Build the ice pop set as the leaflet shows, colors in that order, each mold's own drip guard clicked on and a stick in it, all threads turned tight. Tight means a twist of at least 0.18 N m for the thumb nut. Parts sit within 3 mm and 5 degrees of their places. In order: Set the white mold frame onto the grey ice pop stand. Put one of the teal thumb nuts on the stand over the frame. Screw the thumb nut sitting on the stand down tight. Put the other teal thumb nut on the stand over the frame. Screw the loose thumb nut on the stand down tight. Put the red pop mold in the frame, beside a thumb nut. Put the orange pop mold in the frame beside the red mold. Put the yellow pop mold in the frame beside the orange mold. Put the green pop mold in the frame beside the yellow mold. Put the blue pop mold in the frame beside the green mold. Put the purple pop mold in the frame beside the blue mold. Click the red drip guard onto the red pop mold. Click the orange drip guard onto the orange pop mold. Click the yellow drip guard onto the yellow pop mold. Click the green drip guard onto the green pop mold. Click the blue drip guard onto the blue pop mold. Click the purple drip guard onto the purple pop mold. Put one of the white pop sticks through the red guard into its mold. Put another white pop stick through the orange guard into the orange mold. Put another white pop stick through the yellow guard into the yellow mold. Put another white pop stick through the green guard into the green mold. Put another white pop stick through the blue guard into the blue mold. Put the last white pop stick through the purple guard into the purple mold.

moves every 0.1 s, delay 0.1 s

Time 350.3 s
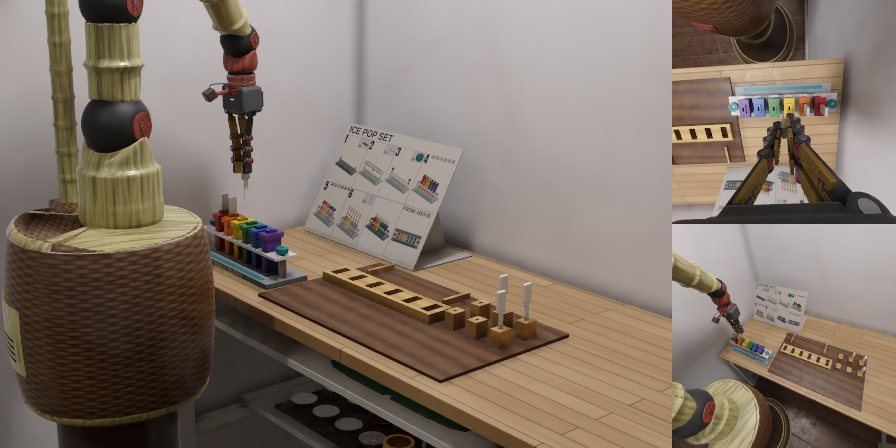C517 R448638824501600498440502580007e413494759

R496503503
hold
hold
hold
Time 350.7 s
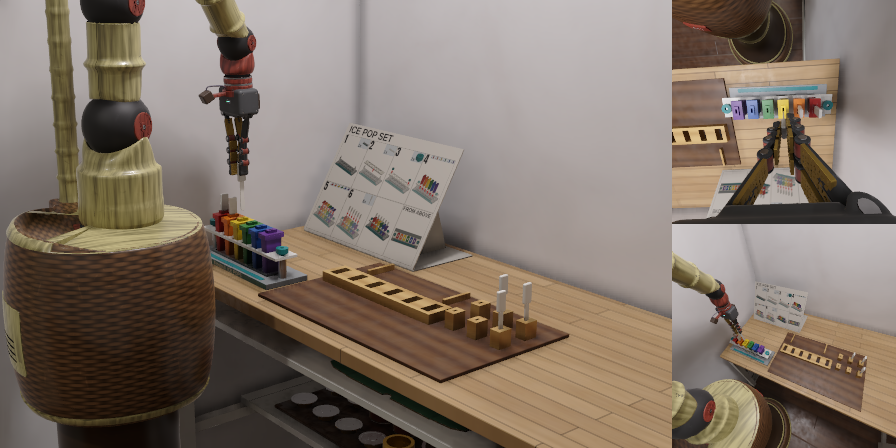C517 R447640825501600499440501580007e414495760

hold
hold
R500499498
R501499497
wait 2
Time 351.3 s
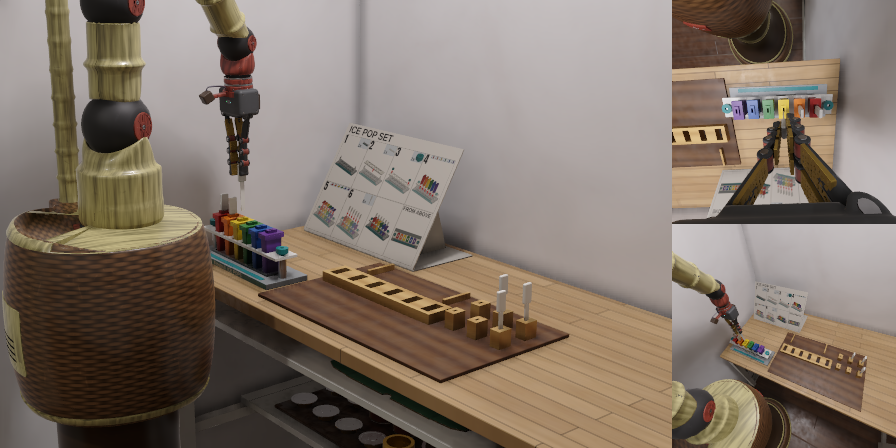C517 R447640825501600499440501580007e414495760

R499498499
hold
hold
hold
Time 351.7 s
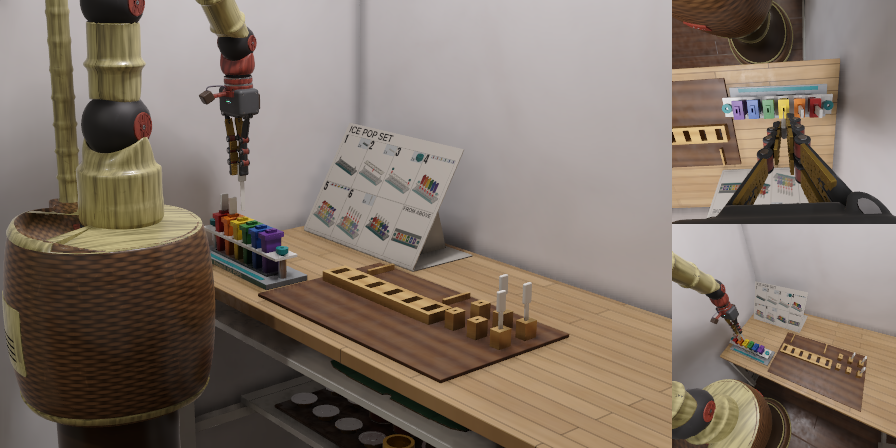C517 R447640825501600499440501580007e414495760

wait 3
R499503498
R498507497
R498508497
R499506498
R500505499
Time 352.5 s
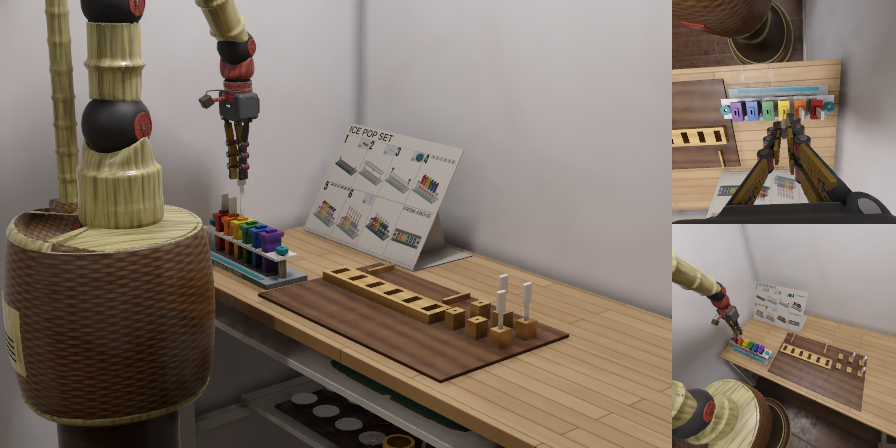C517 R447643825501600499440502580007e415496762

R500505499
R499503499
hold
hold
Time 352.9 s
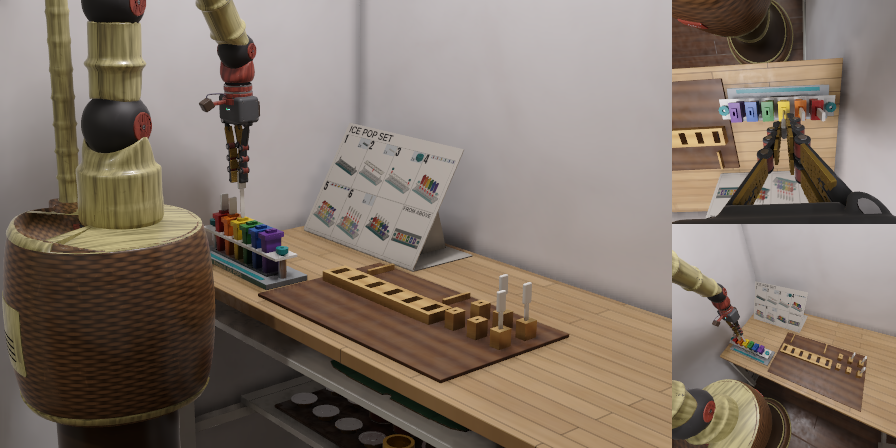C517 R447644825501600499440502580007e415496763

hold
R500500498
R500496498
R500491499
R500487499
